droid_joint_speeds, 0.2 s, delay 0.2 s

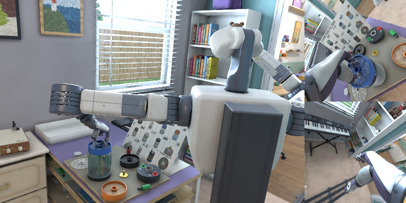R joints 94 35 -56 92 -116 103 -134, 606 -179 490, 0 0 -100, 100 0 0, 96, tips 15 -12 123, 21 106 124, 4 106 125, -13 107 122, -28 104 102. L joints 70 114 -93 107 129 -46 -81, 325 529 186, 10 9 -99, -64 76 1, 21, tips 15 -28 124, 24 -64 125, 6 -65 125, -10 -42 56, -22 -42 51. Torso joints 743. Camera -760 261 710, 97 2 -26, 4 -100 7

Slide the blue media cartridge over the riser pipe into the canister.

[0.00, -0.01, 0.00, -0.01, 0.00, 0.00, 0.00, 0.00, 0.000, 0.000, 0.000, 0.000, 0.000, 0.000, 0.000, 0.000, 0.000, 0.000, 0.000, 0.000, 0.000, 0.000, 0.000, 0.00, -0.01, -0.02, -0.02, 0.01, 0.01, -0.02, 0.93, 0.000, 0.000, 0.000, 0.000, 0.000, 0.000, 0.000, 0.000, 0.000, 0.000, 0.000, 0.000, 0.000, 0.000, 0.000, 0.000]
